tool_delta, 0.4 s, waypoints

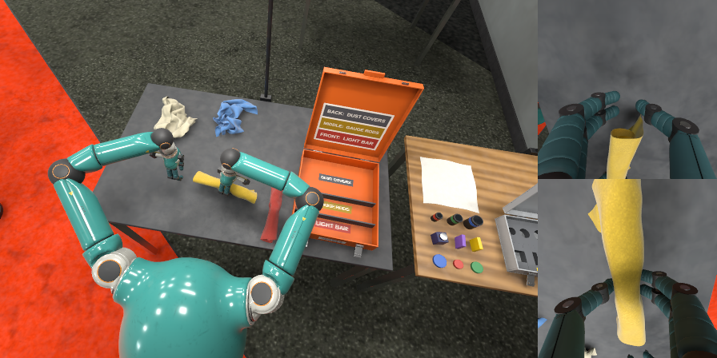R -120 1034 500, -13 99 4, -34 -1 -94, 29, tips 0 -23 146, 12 23 147, -12 23 147. L -323 1022 556, 1 100 0, 18 0 98, 21, tips 0 20 145, 12 -18 146, -12 -19 147. Base. Camera 1124, 4 89 46, 100 -5 0

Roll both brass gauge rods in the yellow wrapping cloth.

R506508494505498532485t500532484i500473489m500474490 L499496498500500500500t500501501i500500500m500500500 B500500500
